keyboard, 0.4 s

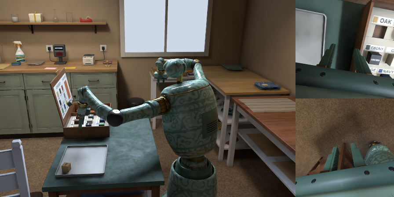R 121 664 2218, 4 99 16, 96 1 -26, 30. L -412 710 1516, -18 98 -1, -2 0 100, 44. Base. Camera 834, 0 33 94, 100 -1 0

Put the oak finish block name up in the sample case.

L> a2 f2 s76 e2
